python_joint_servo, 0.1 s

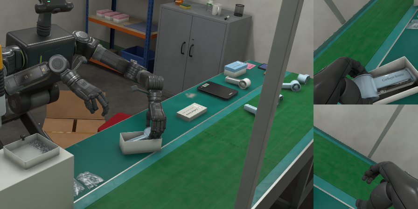R joints 95 50 -62 104 61 -71 51, 613 -187 274, 22 22 -95, 97 6 24, 44, tips 15 17 124, 24 76 126, 7 77 125, -10 40 66, -21 39 60. L joints 76 28 -55 76 66 -68 11, 647 104 82, -11 -15 -98, -87 49 2, 50, tips 6 -14 123, 19 -78 125, 5 -80 126, -11 -82 122, -28 -74 109. Torso joints 172. Camera 1546 -1152 965, -51 74 -43, 79 61 10
right.servo_j([1.655, 0.867, -1.084, 1.808, 1.070, -1.235, 0.888])
right.gripper.move(0.044)
right.move_thumb(0.015, 0.017, 0.124)
right.move_index(0.024, 0.076, 0.126)
right.move_middle(0.007, 0.077, 0.125)
right.move_ring(-0.010, 0.040, 0.066)
right.move_little(-0.021, 0.039, 0.060)
left.servo_j([1.318, 0.489, -0.964, 1.321, 1.157, -1.179, 0.197])
left.gripper.move(0.050)
left.move_thumb(0.006, -0.014, 0.123)
left.move_index(0.019, -0.078, 0.125)
left.move_middle(0.005, -0.080, 0.126)
left.move_ring(-0.011, -0.082, 0.122)
left.move_little(-0.028, -0.074, 0.109)
torso.move(0.172)

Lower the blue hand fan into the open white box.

right.move_thumb(0.015, 0.018, 0.124)
right.move_index(0.024, 0.076, 0.125)
right.move_middle(0.007, 0.076, 0.125)
right.move_ring(-0.010, 0.041, 0.066)
right.move_little(-0.021, 0.039, 0.059)
left.gripper.move(0.037)
left.move_thumb(0.006, -0.013, 0.123)
left.move_index(0.019, -0.079, 0.125)
left.move_middle(0.005, -0.081, 0.126)
left.move_ring(-0.011, -0.083, 0.122)
left.move_little(-0.027, -0.075, 0.109)
